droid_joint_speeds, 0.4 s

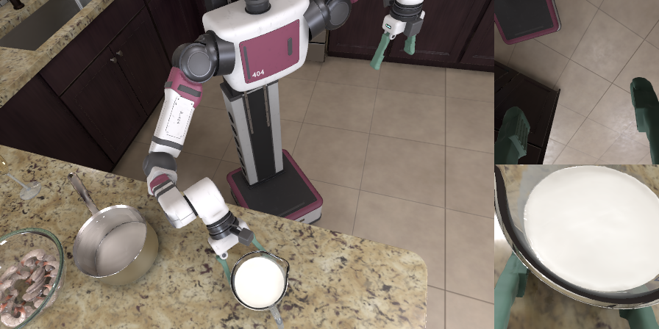R joints 27 46 92 -132 73 1, 568 -309 30, 69 11 -72, 16 -99 0, 83. L joints 5 130 126 -53 72 -150, 270 287 173, 0 0 -100, 0 100 0, 100. Torso joints 727. Camera 788 -326 739, -57 16 -81, 43 89 -13

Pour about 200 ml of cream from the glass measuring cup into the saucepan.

[0.00, 0.00, 0.00, 0.00, 0.00, 0.00, 0.13, 0.00, 0.02, 0.00, 0.01, -0.02, -0.01, 0.00, 0.000]
